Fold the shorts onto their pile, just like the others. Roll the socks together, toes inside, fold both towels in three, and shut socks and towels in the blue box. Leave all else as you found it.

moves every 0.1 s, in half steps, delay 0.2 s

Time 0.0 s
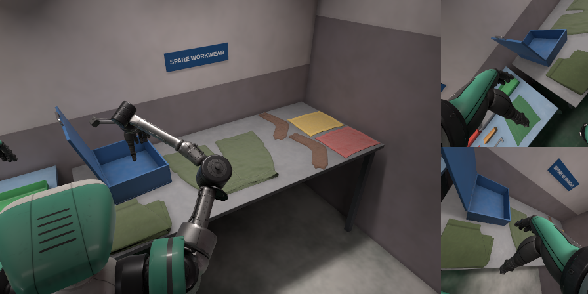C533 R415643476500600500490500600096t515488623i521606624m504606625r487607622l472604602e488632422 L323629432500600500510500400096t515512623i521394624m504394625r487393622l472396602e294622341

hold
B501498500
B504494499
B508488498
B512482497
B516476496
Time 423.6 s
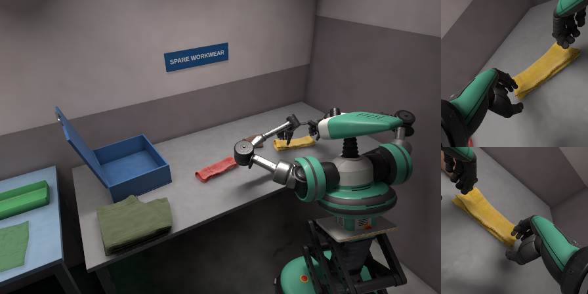C533 R630723620497600507464492593036t515521625i521572625m504572625r488573622l472575609e724683578 L587723610499600508508508401036t515479624i521428625m504427625r487427622l473425609e519692534

R496494505 L502494506
R498496501
hold
hold
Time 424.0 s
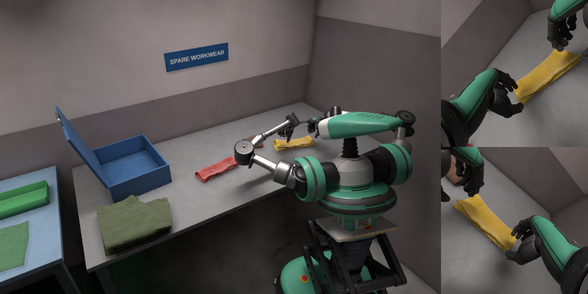C533 R628721622496599509460490591036t515521625i521572625m504572625r488573622l472575609e724683578 L588721612500599510506510401036t515479624i521428625m504427625r487427622l473425609e519692534

R498502501503498500500t500497500i500502500m500502500r500503500l500503500 L502502503501504502500t500503500i500497500m500498500r500497500l500497500
R495506503503494500500i500503500m500503500 L502506506504508502500
R493512505504492502500 L503512510506514501500m500498500
R492516506505490504500 L501518512506516501500
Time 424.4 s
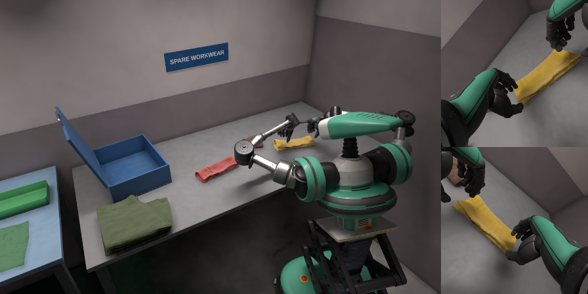C533 R628722622495599510458489590041t515519625i521575625m504575625r488575622l472577609e725683578 L588722613499599512502512401041t515481624i521425625m504425626r487424622l473423609e519692534

R492522506507488503500 L502522513506518501500
R492528506507486503500 L502526513507518500500
R493532507507486503500 L503532510507516500500
R495534506505488504500 L501536509506516498500
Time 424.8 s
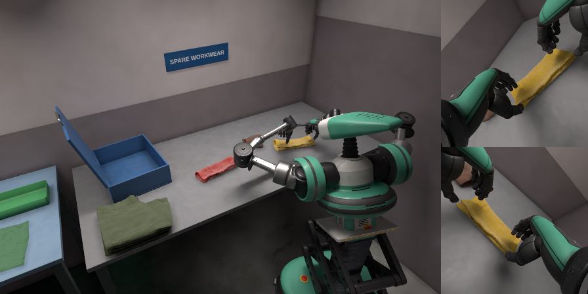C533 R626727624492599514451484586042t515519625i521575625m504575625r488576622l472577609e726686578 L588727616501599516490516402042t515481624i521425625m504425626r487424622l473422609e518695533

R496538505504490502500 L501538509504514499500
R497540502504490502500 L502538506504512499500
R497542502504490502500 L502540503504510499500
R498540504502492503500 L501540502502508499500e494512492
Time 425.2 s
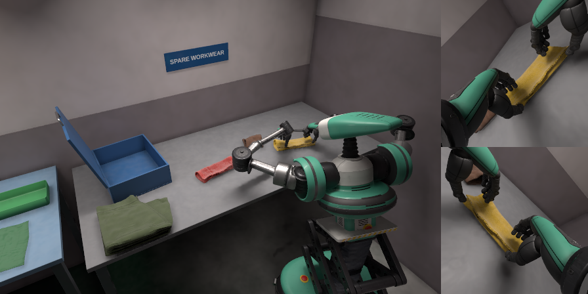C533 R625735625489598516445480581042t515519625i521575625m504575625r488576622l472577609e727691578 L589735618503598519481519404042t515481624i521425625m504425626r487424622l473422609e516699531

R500536503501494502500 L498534501502506499500e498508494
R500530500 L498526501
R500514500501498502500 L500514500
hold
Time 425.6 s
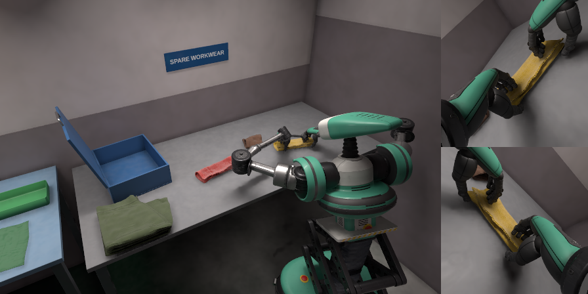C533 R625742625488598517442479579042t515519625i521575625m504575625r488576622l472577609e728694578 L589741618504598520478520405042t515481624i521425625m504425626r487424622l473422609e516702529

hold
hold
R500500500 L499500498
R500502500 L500502500
R500504500 L500504500
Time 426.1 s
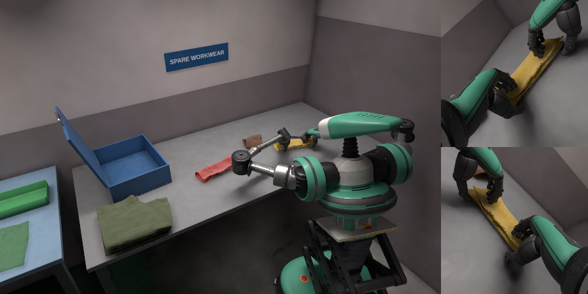C533 R625742625487598517442479578042t515519625i521575625m504575625r488576622l472577609e728694578 L589741618504598520478520405042t515481624i521425625m504425626r487424622l473422609e516702529

R500504500 L503504500500502500500
R500504500 L500504500
R499504498 L500504500
R500506500 L500504500
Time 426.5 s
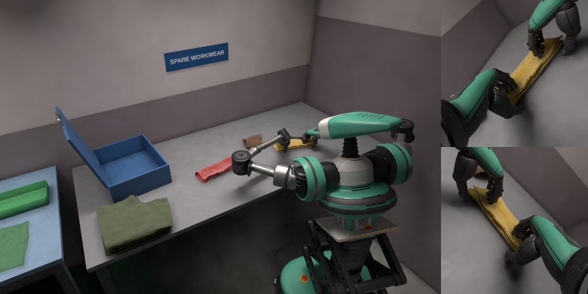C533 R625743626487598517442479578042t515519624i521575625m504575625r488576622l472577609e728695578 L589743618504598520477520405042t515481624i521425625m504425626r487424622l473422609e516703529

L501504502
L501506502
R498504501
hold
Rt501499500 L498504501
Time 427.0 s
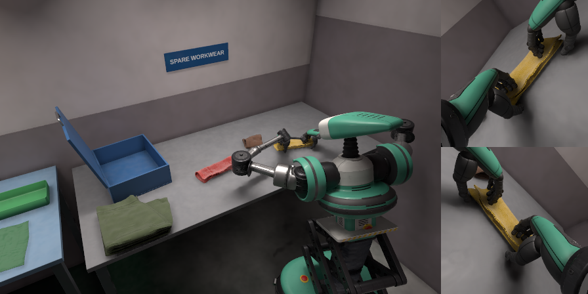C533 R625743625487598517442479578042t514518624i521575625m504575625r488576622l472577609e728695578 L589743618504598520477520405042t514481624i521425625m504425625r487424622l473422609e516703530

R500506500
Lt501501500
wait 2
R498506501498500497500t501504500i500496500m500495500r500495500l500494500 L501504502498500501500t500496500i500505500m500505500r500505500l500504500
R498508504494500495500 L501506504494500502500
R498508504491500494500t500504500i500496500m500495500r500495500l500494500 L501508504490498503500t500496500i500505500m500505500r500505500l500504500
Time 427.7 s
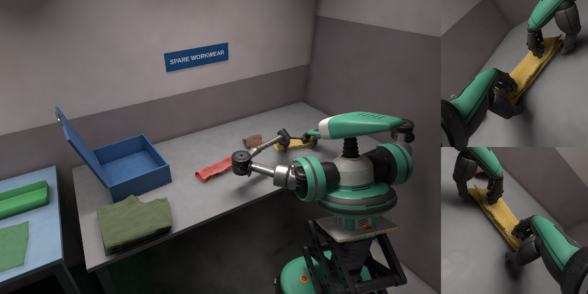C533 R625743625488598516441480578041t515519624i521575625m504574625r488575622l472576609e728695579 L589743618504598519477520405041t515481624i521426625m504426626r487425622l473423609e516703530

R498508504490500493500t500504500i500496500m500495500r500495500l500495500 L499508506488498504500t500496500i500505500m500506500r500505500l500504500
R498508504493500493500t500504500i500496500m500495500r500495500l500495500 L501508504490500503500t500496500i500505500r500505500l500504500
R498506504495500496500t500504500i500495500m500495500r500495500l500495500 L500506503t500496500i500506500m500506500r500505500l500504500
Rt500504500i500495500m500495500r500495500l500495500 L498508501t500496500i500506500m500506500r500506500l500505500
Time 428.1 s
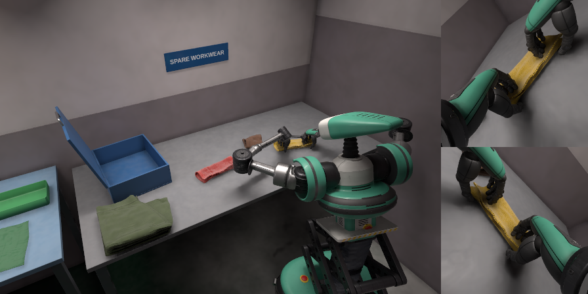C533 R624743626492599511441486579031t515524624i521570625m504569625r488568622l472568609e725694580 L589743619503599513477514404030t515476624i521431626m504432626r487432622l473429609e518702533

R500508500t500504500i500495500m500495500r500494500l500495500 L498508501t500496500i500506500m500506500r500506500l500505500
R500508500t500504500i500495500m500495500r500494500l500495500 L498508501t500496500i500507499m500506499r500506500l500505500
Rt500504500i500494500m500495500r500494500l501495500 L498508501t500496500i500508499m500506499r500506500l500506500
R500510500t500504500i500494500m500495500r500494500l501495500 L498510501t500496500i500507499m500506499r500506500l500506500
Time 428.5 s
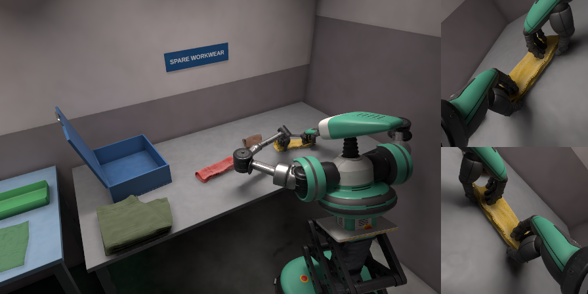C533 R624743627492599511441487579022t515529624i521566626m504565626r487561622l472561609e725693580 L589743620503599513477513404019t515471624i521436626m504438625r487439622l472436609e518702533

R500510503t500504500i500493499m500494499r500494499l500495500 L498508501t500496500i500506500m500505500r500506499l500506500
Rt500504500i500492499m500494499r500493499l500496500 L498510501t500495500i500507500m500505500r501507499l500506500
R501508502t500505500i500492499m500494500r500493499l500495500 L498510501t500495500i500507499m500505500r501506499l500506500
Rt500505500r500494500l500495500 L498510501t500494500i500506499m500506500r500505500l500506500
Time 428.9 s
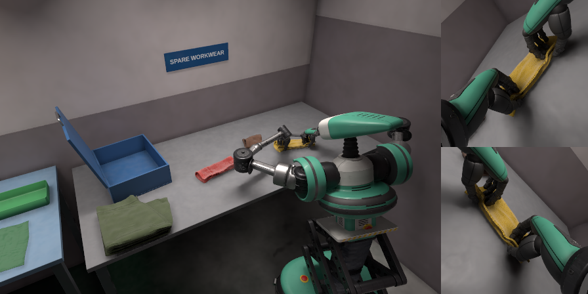C533 R623743627492599511440487579012t515533624i522560626m504560625r487554622l472555609e724693581 L590743620503599513477513404011t516467625i521441627m504442626r487446622l472444610e518702534

R501510502t500505500i499498499m500495500r500494500l500495500 Lt499494500i500503499m500506500r500505500l500506500
Rt499506499m500494499l500496500 L497510500t499493499m500501499r500505500
Rt499507499m500499499 L497510500t499495499i500504499m500504498r500503500
R503510500t499507499 Lt500484495i499511497m500507497
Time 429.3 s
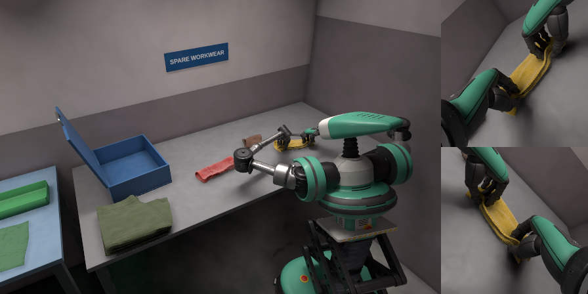C533 R623743627492599511440487579007t516536625i521559626m504557626r487549623l472549609e724693581 L590743620503599513476513404007t516465625i521442626m504443626r487451622l472450610e518702534

Rt500507498i500497499m500497499r501502499l500504500 L497508500t502473489i498518494m501511496
Rt501518493i499490497m500493498 Lt503465483i498521491m501513495
Rt503529486i499483494m501489496 Li499521490m501512494l500501500
Rt503532484i499482493m501489496 Lm501512494
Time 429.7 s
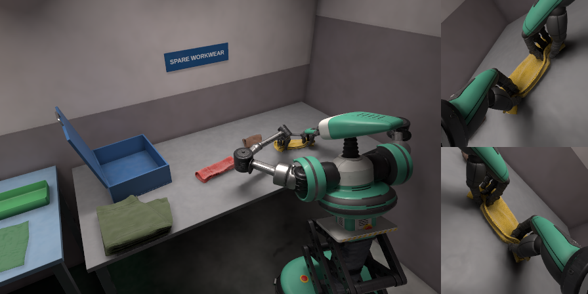C533 R623743627492599510440487579004t516539624i521559626m504557625r488550622l472552609e724693581 L590742620503599513476513404003t517462625i521445626m504445626r487452622l472450610e518702534

Rm501489495
Li501521491
hold
hold
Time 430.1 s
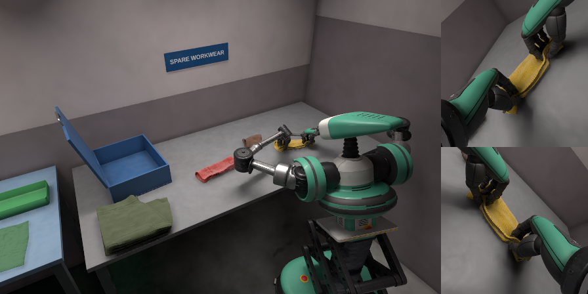C533 R623743627492599511441487579002t516540624i522559626m504557625r488551621l472553609e724693581 L590742620503599513476513404002t517462625i521445626m505445626r487452622l472451610e518702534

hold
R503500500 L498502501i497520491
R502490503495500496500 L498492504494500502500
R500476507494500495500 L496478508492500503500
R498462511494500495500 L495466513492498503500
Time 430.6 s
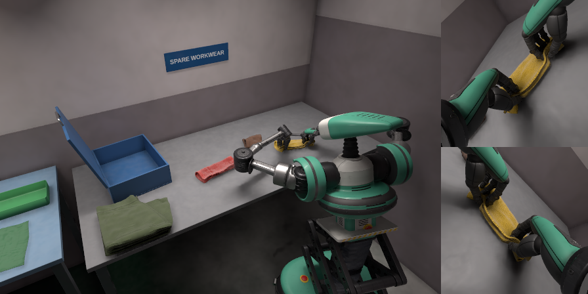C533 R623742627493599509440488579002t516540624i522559626m504556625r488551622l472553609e724693581 L590742621502599511476512404002t516462625i520445626m505445626r487452622l472451610e519701535

R496456515494500495500 L496458515492498503500
R496456518495500496500 L496456518492500503500
R496458522495500496500 L496458522494500502500
R496462525495500496500 L494464526496500501500
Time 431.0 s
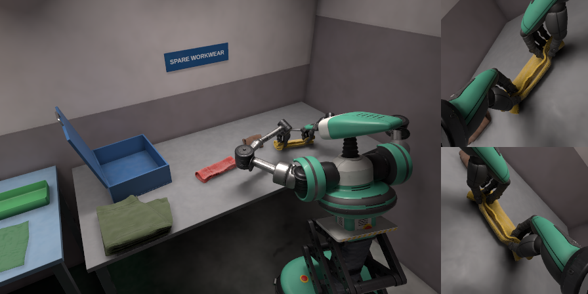C533 R622734630496600505440494580002t516540624i522559626m504556625r488551622l472553609e720689582 L589734623500600506477506403002t516462625i519445626m505446626r487452622l472451610e521698538

R496470522 L495470523496500501500
R497478517499500498500 L494478516
R500488510499500498500 L497488507
hold
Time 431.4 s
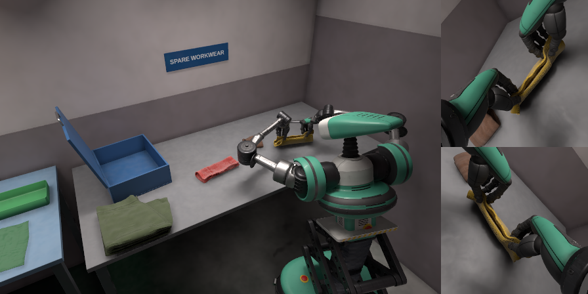C533 R622728634498600503440497580002t516540624i522559626m504556625r488551622l472553609e717687583 L588728628500600503476503403002t516462625i519445626m505446626r487452622l472451610e524695542

L500500500
Ri498482493
hold
R498494501 L498494501498498501500
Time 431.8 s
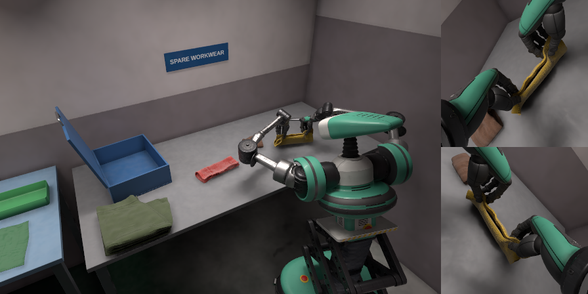C533 R621727635499600502440497580002t516540624i520559626m504556625r488551622l472553609e716687583 L588727628500600503476503403002t516462625i519445626m505446626r487452622l472451610e524695542

R496484505501500502500 L496484505
R491470509504500502500 L493470510497496500500
R489458513504500502500 L490458514497494500500
R486450515504500502500 L487450517496492501500e517470513
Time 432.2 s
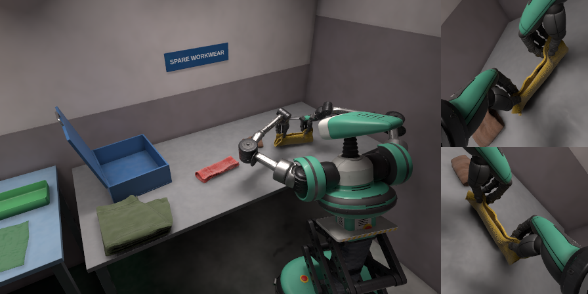C533 R621724636498600503440496580002t515540624i520559626m504556625r488551622l472553609e715686583 L587725629500600502478502402002t516462625i519445626m505446626r487452622l472451610e525694543

R484444519505500504500e478480503 L485444520497490502500
R481440521505500504500e472474503 L483440524496490501500
R479438522505500504500 L481438526496490501500
R479440522505502504500 L479440525494492502500
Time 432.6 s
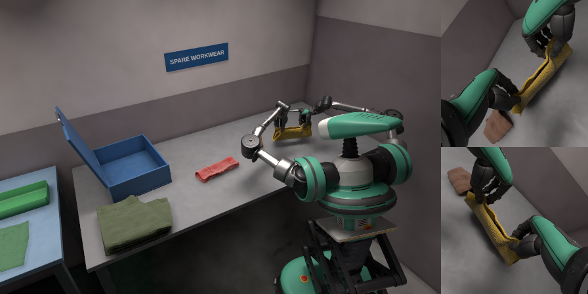C533 R617712641495600507440492580002t515540624i520559626m504556625r488551622l472553609e711682584 L584712634500600498485498401002t516462625i519445626m505446626r487452622l472451610e529688546

R478446521 L479444525494492502500
R476442525505502504500 L478442528496492501500
R476442525505504504500 L475442527496492501500
R476444522505506504500 L476446525496494501500
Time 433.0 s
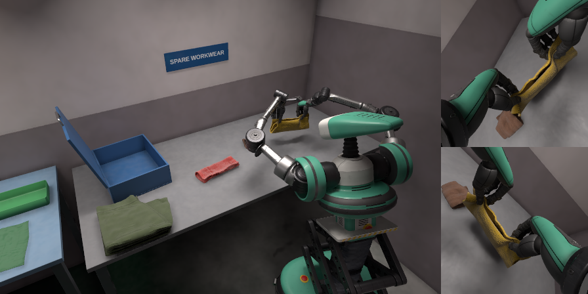C533 R612700646493599510442488580002t515540624i520559626m504556625r488551622l472553609e704678585 L579700639499600494491494401002t515462625i519445626m505446626r487452622l472451610e536682549

R477448519504504502500 L477450523497494502500
R480456517504504502500 L479458522497494502500
R486468515504504502500 L484466519
R493480510 L489478513498498501500
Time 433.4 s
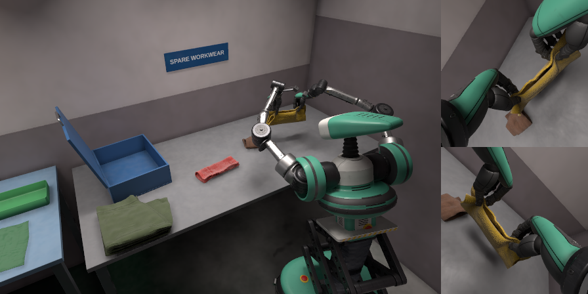C533 R607691650492599512444485582002t515540624i520559626m504556625r488551622l472553609e696674584 L575691644499600491494491401002t515462625i519445626m505446626r487452622l472451610e543677553

R495490503
hold
hold
hold
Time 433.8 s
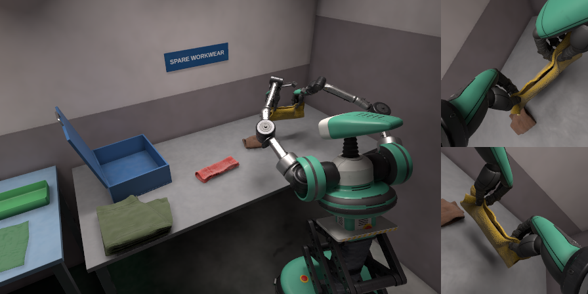C533 R606689651492599513445485582002t515540624i520559626m504556625r488551622l472553609e694673584 L574689645499600491495491401002t515462625i519445626m505446626r487452622l472451610e547676554

hold
B500502501
B500506502
B499512504
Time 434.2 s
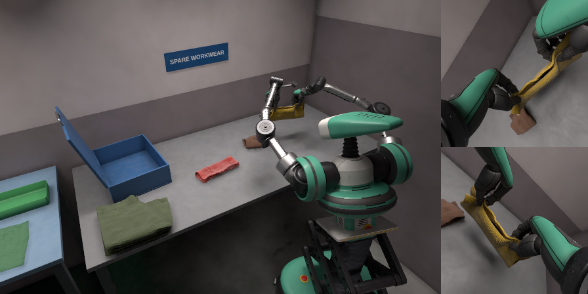C533 R606689651491599513445484582002t515540624i520559626m504556625r488551622l472553609e693673584 L574689645498600491495491401002t515462625i519445626m505446626r487452622l472451610e546676554

B498519506
B498526508
B498533510
B497539512
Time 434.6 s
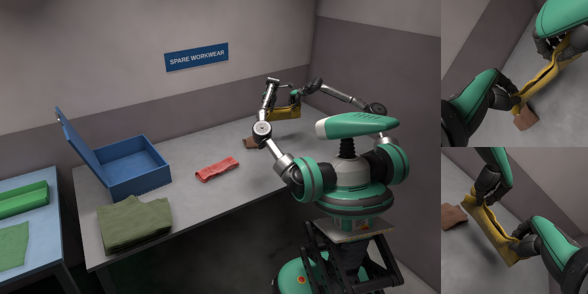C533 R597689648491599513444484581002t515540624i520559626m504556625r488551622l472553609e685673583 L565689642498600491496491400002t515462625i519445626m505446626r487452622l472451610e538676551

B496544514
B496548516
B495553517
B495558519
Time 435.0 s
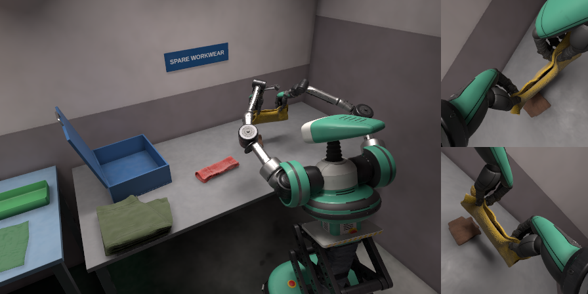C533 R571689640491599512440484579002t515540624i520559626m504556625r488551622l472553609e665673580 L538689633499600491501491400002t515462625i519445626m505446626r487452622l472451610e519676542

B494563520
B494566521
B494569522
B494571523
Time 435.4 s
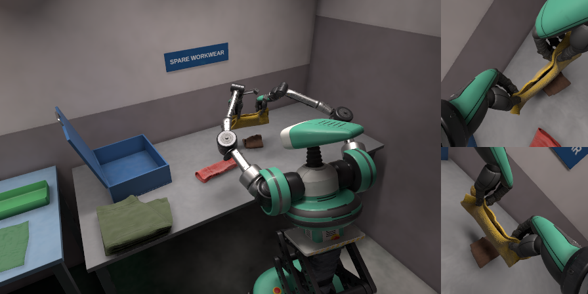C533 R537689628490599512436484575002t515540624i519559626m504556625r488551622l472553609e635673573 L505689619500600491506491401002t515462625i519445626m505446626r487452622l472451610e492676527

B494572524
B493573524
B493574524
B493575523
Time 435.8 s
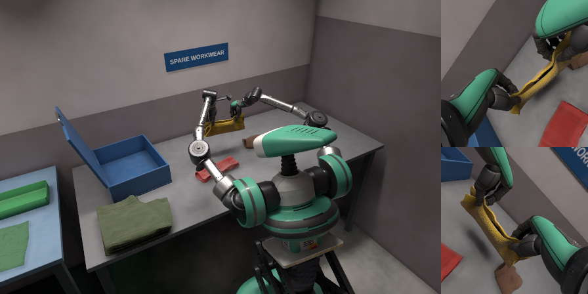C533 R503689615489599511431484571002t516540624i519559626m504556625r488551622l472553609e601673564 L472689604500600491512491401002t515462625i519445626m505446626r487452622l472451610e461676509

B493574523
B493573524
B494571523
B494569522
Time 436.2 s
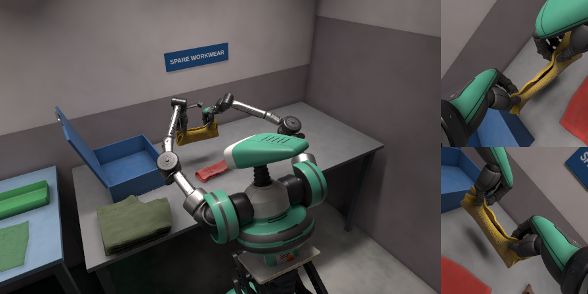C533 R461689593489599511426484566002t516540624i519559626m504556625r488551622l472553609e567673552 L431689580501600491520491402002t515462625i519445626m505445626r487452622l472451610e431676488

B494565521
B494562520
B495558519
B496554517
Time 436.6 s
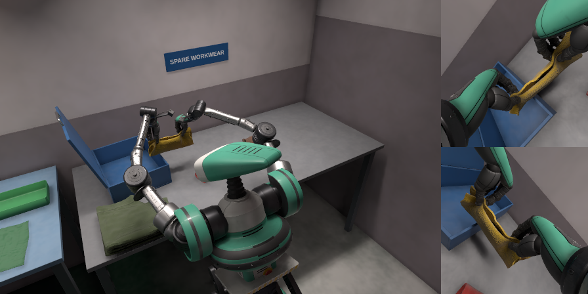C533 R430689575488599510423484561002t516540624i519559626m504556625r488551622l472553609e537673540 L401689560501600491525491404002t514462625i519445626m505445626r487452622l472451610e405676467

B496549516
B496543514
B497538512
B498532510
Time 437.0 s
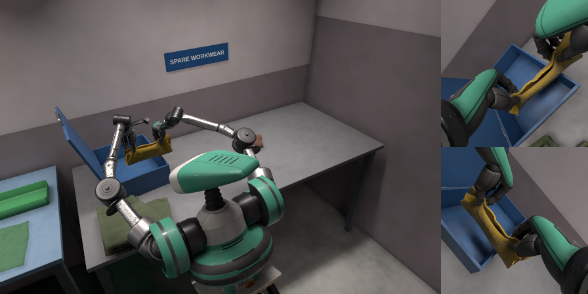C533 R409689561488599509420485558002t516540624i519559626m504556625r488551622l472553609e515673529 L381689545502600491529491405002t514462625i519445626m505445626r487452622l472451610e386676450

R504498502 B498526508
B498519507
B499512504
B500506502
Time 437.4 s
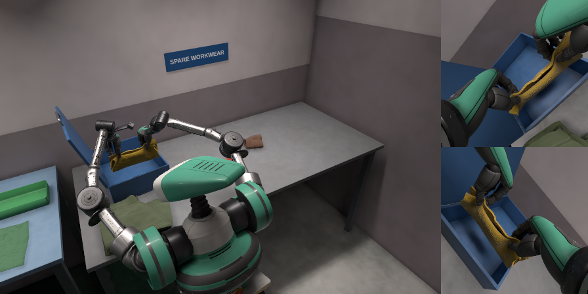C533 R396689552488599509419485556002t516540624i519559626m504556625r488551622l472553609e503673523 L368689535502600491532491406002t514462625i519445626m505445626r487452622l472451610e377676441

hold
hold
hold
hold
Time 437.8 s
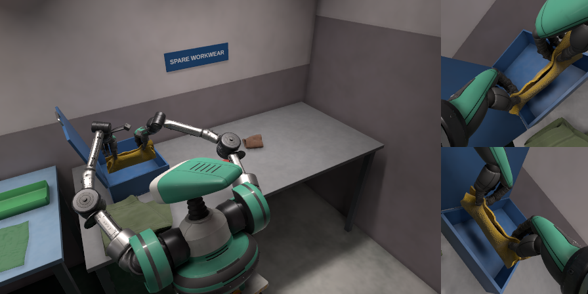C533 R396689552487599509419484556002t516540624i519559626m504556625r488551622l472553609e501673522 L367689535502600491532491406002t514462625i519445626m505445626r487452622l472451610e375676440

hold
hold
hold
R501506502 L501506502
R501516504 L501516504
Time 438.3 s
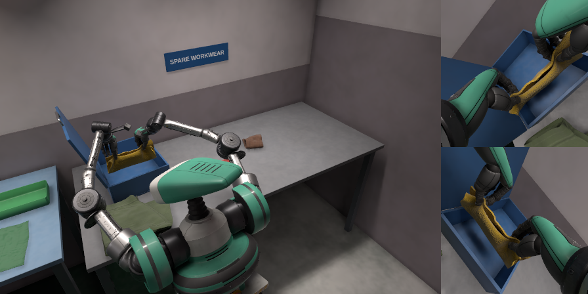C533 R395689551487599509419484556002t516540624i519559626m504556625r488551622l472553609e501673522 L367689534502600491532491406002t514462625i519445626m505445626r487452622l472451610e375676440

R500526507499498498500 L501526504
R501532509 L500532507497498500500
R500538507498498497500 L502538506496498498500
R500542507498500497500 L503540505496498498500
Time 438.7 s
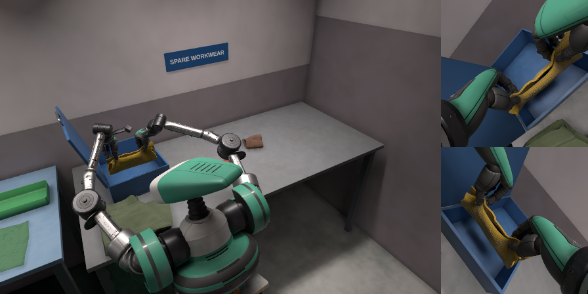C533 R396695553488599508418485555002t516540624i519559626m504556625r488551622l472553609e502675523 L367695536502599490532490406002t514462625i519445626m505445626r487452622l472451610e374678440

R501544504497500495500 L502542503494498499500
R500542503497500495500 L500544503493498497500
R501542502495498493500 L502544503493500497500
R501544502495498493500 L501544502493500497500
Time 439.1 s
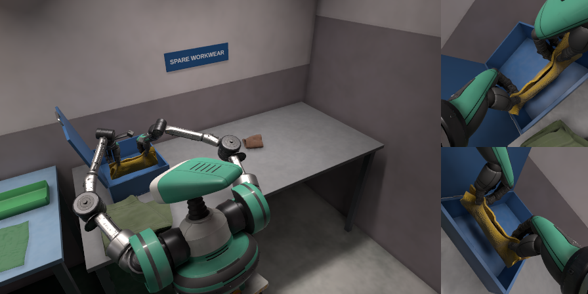C533 R396703554491599506417489555002t516540624i519559626m504556625r488551622l472553609e501678524 L368703537504599486533486407002t514462625i519446626m505445626r487452622l472451610e374682441

R502544499494500492500 L502544499490500497500
R501544494495500489500 L504544495488500497500
R503542493493500487500 L504542495487500495500
R503540493491500487500t503531484 L504542495485500496500e510504515
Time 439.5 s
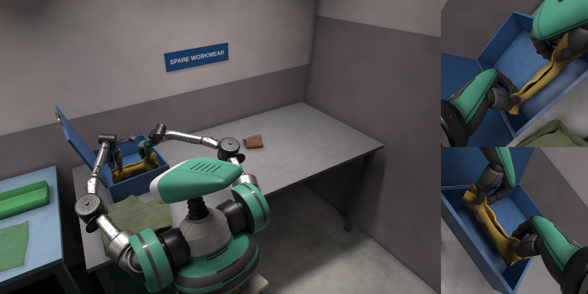C533 R396712554497600502417496555002t516540624i519559626m504555625r488551622l472553609e500682525 L368712536506598481533480408002t514462625i519446626m505446626r487452622l472451610e374685442

R502538496490500485500 L502540496484500494500
R500538497490500485500 L502536496484500494500
R500534500493500487500 L500536497487500495500
R498536501496500491500 L498536501489500498500
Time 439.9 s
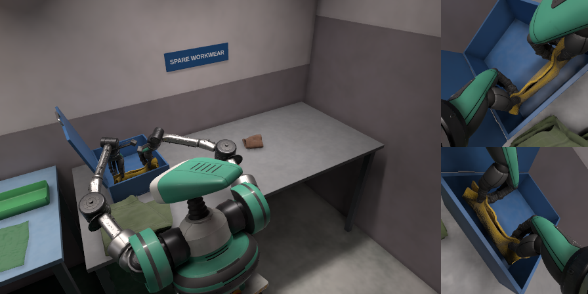C533 R397721552507600495417509555002t516540624i519558626m504555625r488551622l472553609e496684524 L369721535510594469531467411002t514463625i519446626m505446626r487452622l472451610e376687446

R494536509495500493500 L494536509492500499500
R490536517 L490538517
R487536524 L486536522
R486534525 L485536523
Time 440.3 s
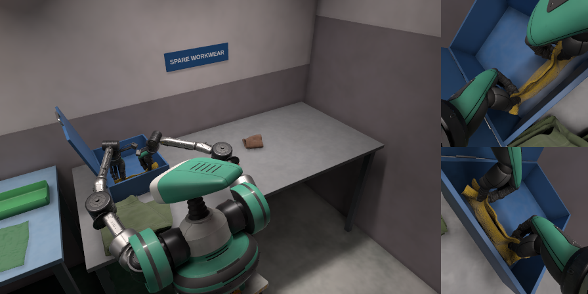C533 R395728555511599492417514555002t516540624i519558626m504555625r488551622l472553609e491687523 L367728537511593465531463412002t514463625i519446626m505446625r487452622l472451610e380690450

R486530522504500502500 L486530522503500500500
R488526521503500505500 L488524521507500503500
R490520517505500507500 L489518515507500503500
R492514513503500505500 L491514511505500504500
